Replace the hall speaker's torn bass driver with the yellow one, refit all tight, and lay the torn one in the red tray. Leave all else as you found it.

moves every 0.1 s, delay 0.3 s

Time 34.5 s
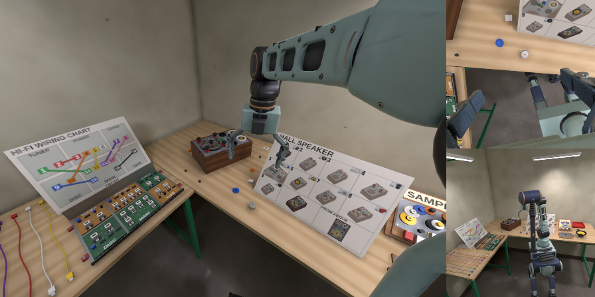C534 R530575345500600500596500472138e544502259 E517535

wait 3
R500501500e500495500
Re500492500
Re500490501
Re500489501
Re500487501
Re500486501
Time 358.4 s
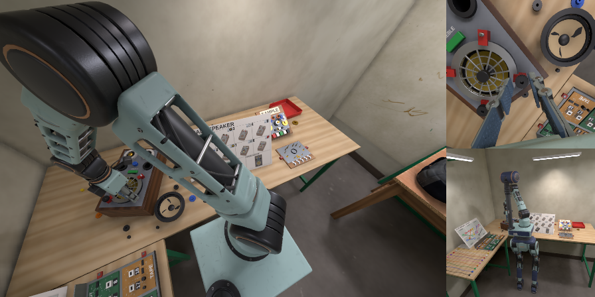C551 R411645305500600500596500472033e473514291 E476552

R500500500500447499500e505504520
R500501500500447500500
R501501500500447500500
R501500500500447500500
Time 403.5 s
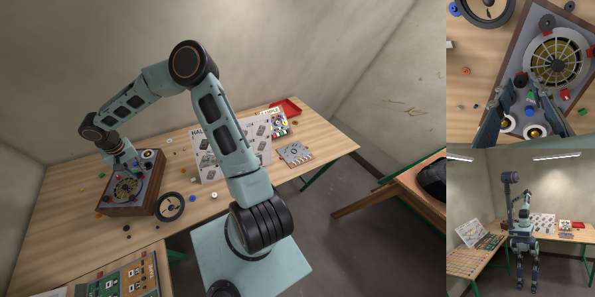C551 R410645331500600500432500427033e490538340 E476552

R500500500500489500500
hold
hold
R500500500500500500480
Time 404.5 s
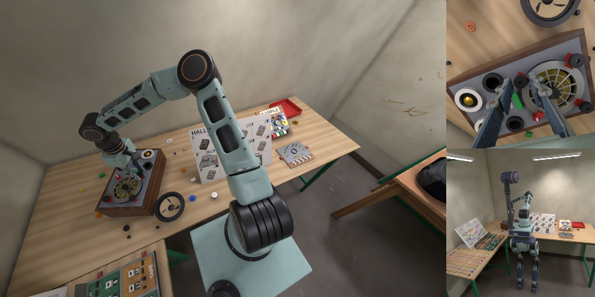C551 R410645331500600500494500400033e491543344 E476552

hold
R500500500500504500500
R500500500500523500500
R500500500500543500500e496490492
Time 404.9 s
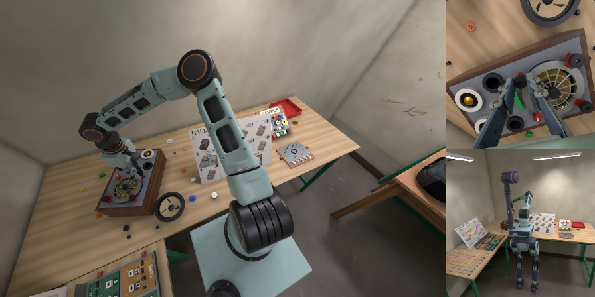C551 R410645331500600500494500400023e491543344 E476552

R500500500500553500500
R500500500500554500500
R500500500500554500500
R500500500500553500500
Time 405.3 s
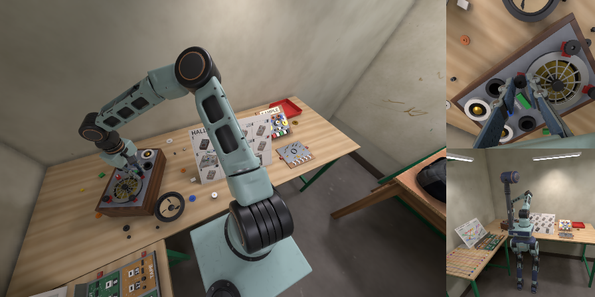C551 R410645331500600500461500408023e491541342 E476552

R500500500500553500500e495489488
R500500500500554500500
R500500500500554500500
R500500500500554500500
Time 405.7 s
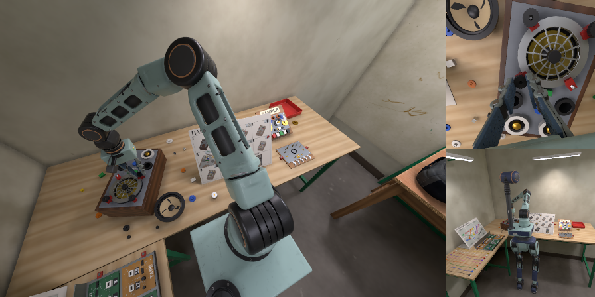C551 R410645331500600500407500464023e488534336 E476552

R500500500500554501500
R499499500501554500500
R499499500501554500500
R499499500501554500500e494491486
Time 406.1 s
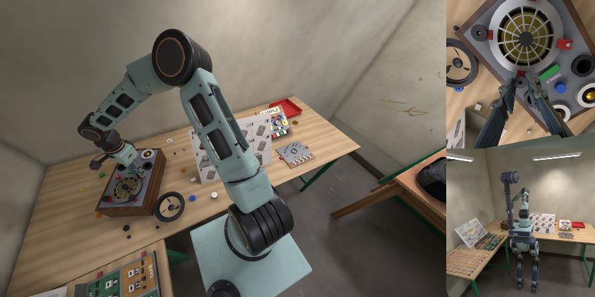C551 R410645331500600500410500544023e485529330 E476552

R499499500500553501500
R499499500501553501500
R499499500501554500500
R499499500500554500500
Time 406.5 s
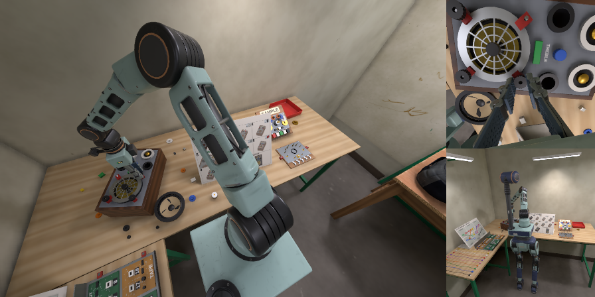C551 R411645331500600500461501592023e482525324 E476552

R499499501500554500500
R499499501501554500500
R499499501501553500500
R499499501500553500500
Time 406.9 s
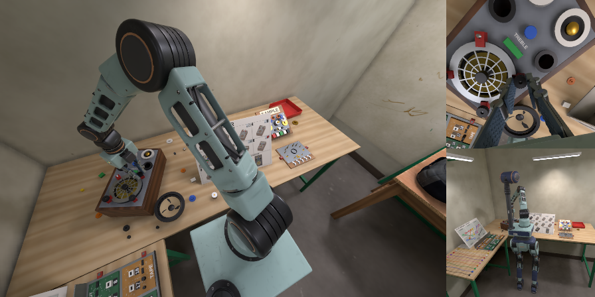C551 R411645331500600500540500592023e479522317 E476552

R499499501500554500500
R499499501501553500500
R500499501501554500500
R500499501501554500500e494498487
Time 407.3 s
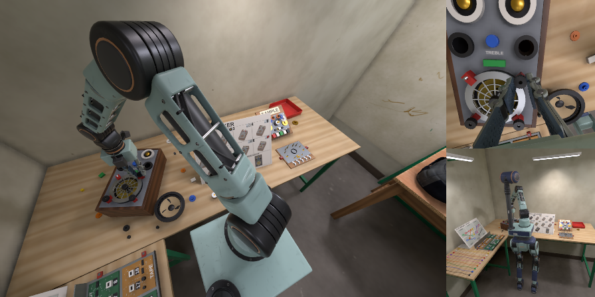C551 R411645331500600499597500524023e475520310 E476552

R500499501500554500500
R500499501500553500500
R500499501500554500500
R500499501500554500500
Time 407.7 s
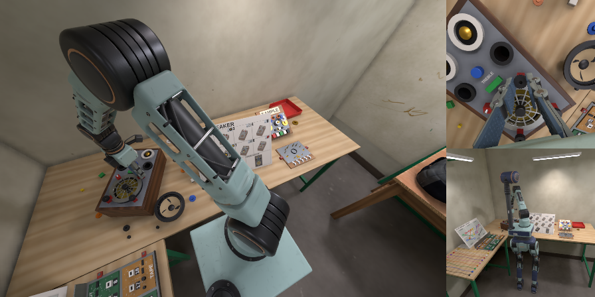C551 R411645331500600500589500455022e472519304 E476552

R500499501500554500500
R500498500500550500500
R500498500500531500500
R500498500500510500500
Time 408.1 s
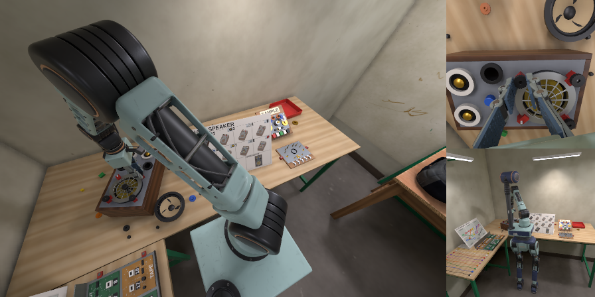C551 R410645331500600500529500404022e469519297 E476552

hold
R500498500500500500500
hold
R500498500500500500510
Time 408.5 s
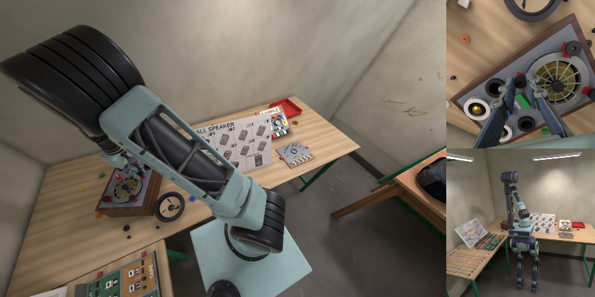C551 R411646331500600500471500404022e467520293 E476552

hold
R501499500
hold
R501501500500496500500
R500501500500477500500
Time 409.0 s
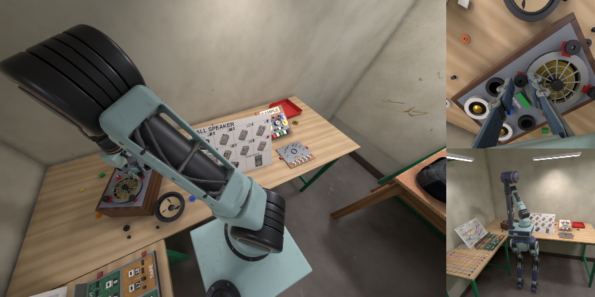C551 R410645332500600500471500404029e467520293 E476552

R500500500500458500500
R500500500500449499500
R501500500500447499500
R500500500500445500500
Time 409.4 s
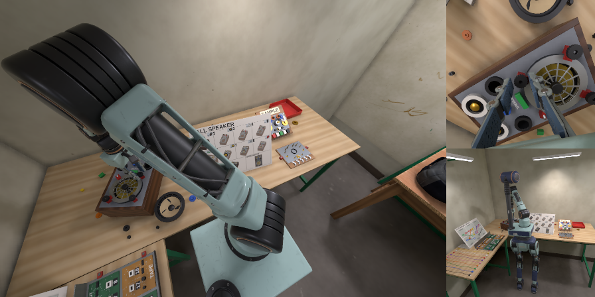C551 R410645332500600500485500401033e467519294 E476552

R500500500500446500500
R500500500500447500500e509501518
R500501500500446500500
R501500500500446500500
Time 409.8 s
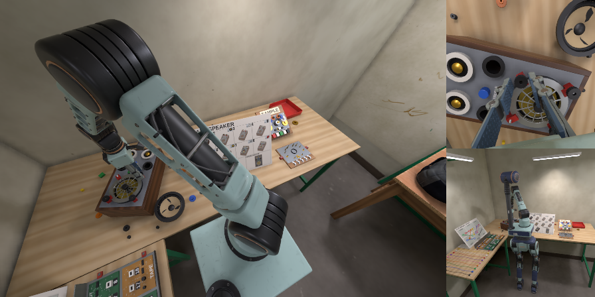C551 R411645332500600500552500415033e470519300 E476552

R500500499500446499500
R500500500500446499500
R500501501500446500500
R500501500500446500500
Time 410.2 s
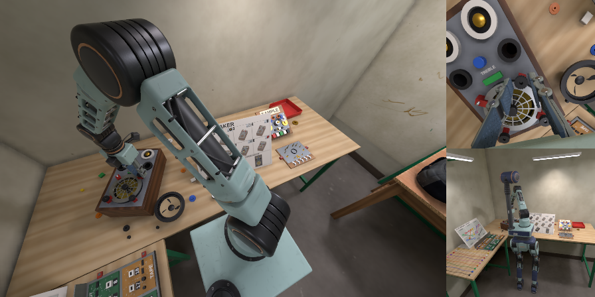C551 R410645331500600500599500489033e474519307 E476552

R500500499500447500500
R500500500500446499500e509507519
R500500500500446499500
R499500501499447500500
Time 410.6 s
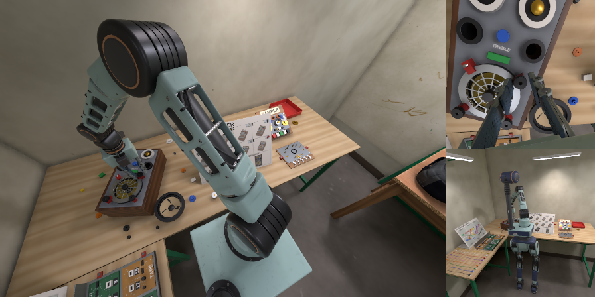C551 R410645331500600500576500565033e477521313 E476552

R500500500500447500500
R500501500500446500500
R500500499500447500500
R500500500500447500500
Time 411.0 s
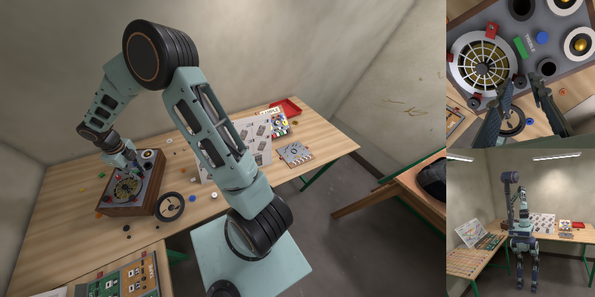C551 R410645331500600500505500600033e481524321 E476552

R501500500500446500500
R500501500500447499500
R500501500500446499500e507514518
R500500500500446500500
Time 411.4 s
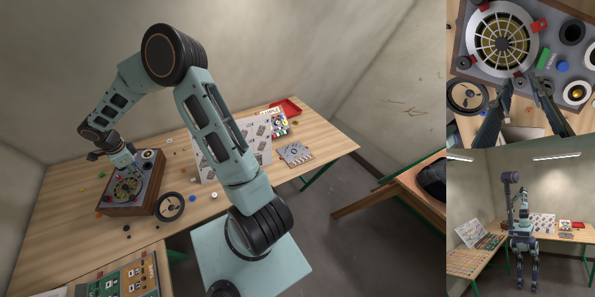C551 R410645331500600500431500572033e484527327 E476552

R500500501500447500500
R500500500500447500500
R500501499500446500500
R501501500500446500500
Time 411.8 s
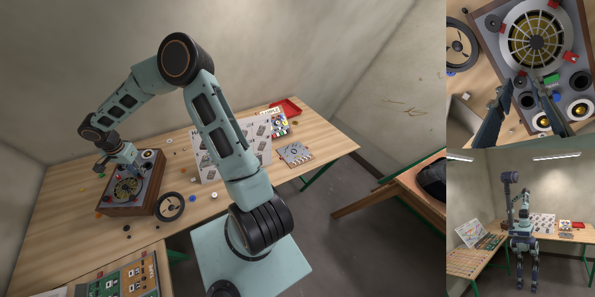C551 R410645331500600500400500499033e487532334 E476552

R500500500500447500500e506517514
R500500499500446500500
R500500500500450500500
R500500500500468500500
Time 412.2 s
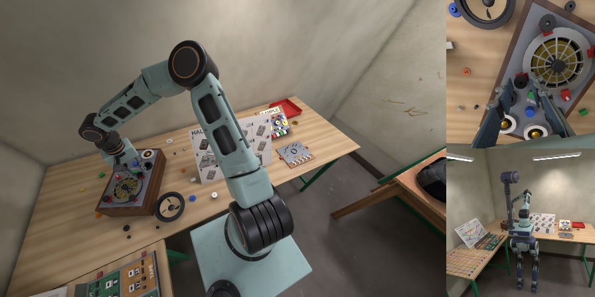C551 R410645331500600500431500427033e489538340 E476552

hold
hold
hold
R500500500500500499480
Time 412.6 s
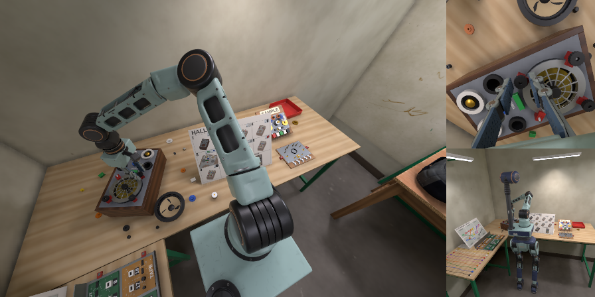C551 R410645331499600500492500400033e492543344 E476552

hold
hold
hold
hold
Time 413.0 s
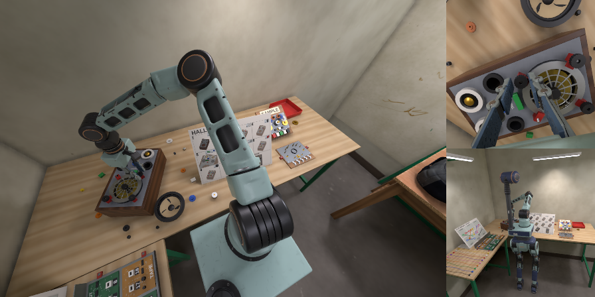C551 R410645331500600500494500400032e491543344 E476552

hold
R500501500500512500500
R500500500500534501500
R500500500500549501500e497488492
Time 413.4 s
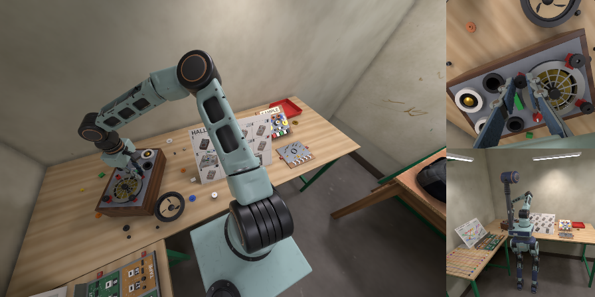C551 R410645331500600500494500400023e491543344 E476552

R500500500500554500500
R500500500500554500500
R500500500500554500500
R500500500500554500500
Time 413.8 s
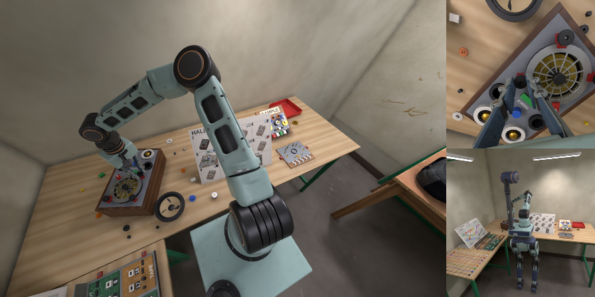C551 R410645331500600500452500412023e490540342 E476552

R500500500500554500500
R500500500500554500500e495489487
R500500500500554500500
R500500500500554500500
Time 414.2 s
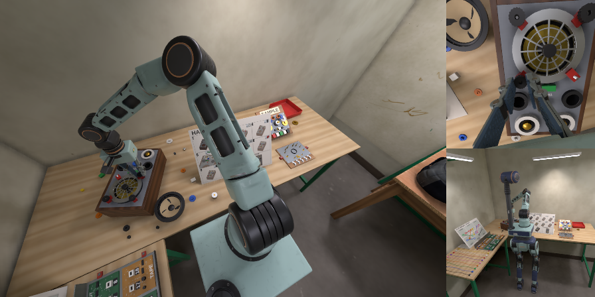C551 R410645331500600500401500484023e488534336 E476552

R499500500500554500500
R499500500501554500500
R499500500501554500500
R499500500500553500500
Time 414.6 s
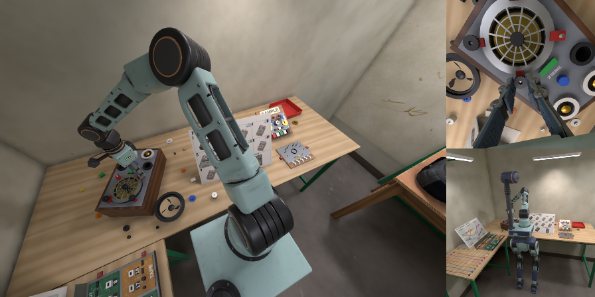C551 R410645331500600500421501561023e485529330 E476552

R499500500500554501500e494492486
R499499500501554500500
R499499500501554500500
R499499500501554500500
